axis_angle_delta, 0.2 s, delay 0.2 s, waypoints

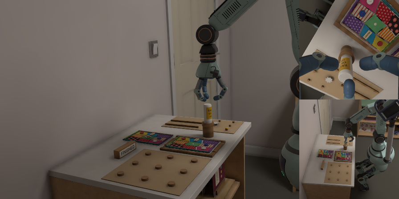R 306 -1 964, 1 1 -100, 100 -2 1, 35, tips 0 -26 132, 22 12 132, -22 13 132. Base. Camera 51 1199 1253, 38 -90 -22, -93 -37 -7

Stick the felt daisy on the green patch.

position: 0.4 -6.2 -0.1; rotation: -0.13 0.08 0.99 3.6; gripper: 3.5; thumb: 0.0 0.1 0.0; index: 0.0 0.0 0.0; middle: 0.1 -0.1 0.0
base: -0.1 0.0 0.0
